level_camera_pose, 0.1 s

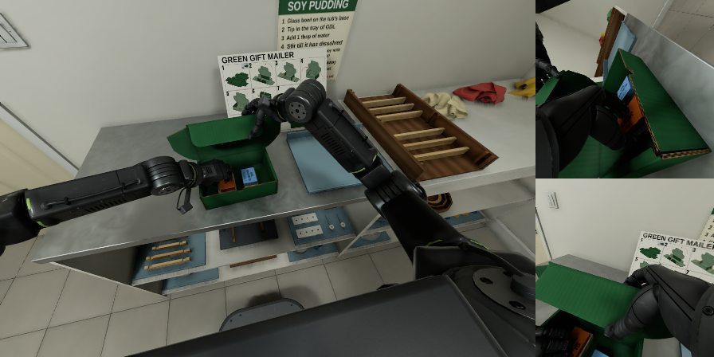R -59 340 462, -60 80 -5, -27 -14 95, 62, tips 12 -3 104, 18 73 105, 3 72 105, -11 73 102, -23 75 92. L -151 479 364, -9 90 42, -91 10 -41, 36, tips 13 -15 104, 18 -64 106, 3 -64 105, -10 -64 102, -23 -66 92. Base. Head -12 52. Camera 533, 0 79 62, 100 0 0
R485585366440580495473486595062t500500500i500500500m500500500r500500500l500500500 L462620341491590542409510459036t500500500i500500500m500500500r500500500l500500500 B500500500 E500500

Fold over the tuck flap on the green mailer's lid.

R487578366439579493473487596059t498504500m500499500r500499500 L462622341489591541409508458038t500499500i503497501m500499500
